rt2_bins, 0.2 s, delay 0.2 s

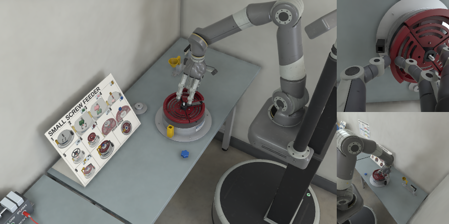R 493 58 140, 0 9 -100, -3 100 9, 6, tips 0 -16 175, 30 95 177, 0 13 177, -30 95 177. Base. Camera -129 1231 1415, 37 -57 -74, -84 -55 0

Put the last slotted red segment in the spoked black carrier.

0 127 127 121 135 128 123 255 128 128 128 128 128 128 128 128 128 128 128 128 128 128 128
